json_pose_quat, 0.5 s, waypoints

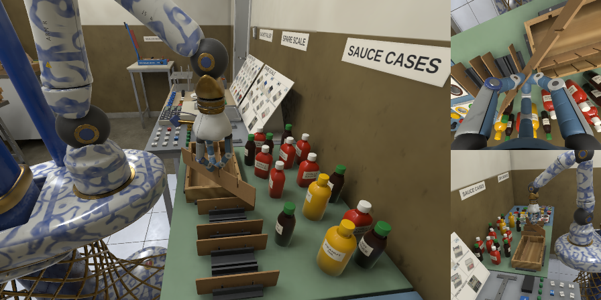R 334 -159 153, 0 -1 -100, 92 39 0, 0, tips 0 -9 146, 6 5 145, -6 4 146. Base. Camera 180 -561 465, 36 77 -53, 91 -42 0
{"arm": {"position": [0.334, -0.159, 0.153], "rotation": [0.004, 0.552, 0.834, -0.004], "gripper": 0.000, "thumb": [0.000, -0.009, 0.146], "index": [0.006, 0.005, 0.145], "middle": [-0.006, 0.004, 0.146]}, "base": [0.000, 0.000, 0.000]}

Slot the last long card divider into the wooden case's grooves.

{"arm": {"position": [0.354, -0.037, 0.139], "rotation": [0.001, 0.762, 0.648, 0.000], "thumb": [0.000, 0.004, 0.139], "index": [-0.008, -0.004, 0.135], "middle": [0.005, -0.006, 0.137]}}
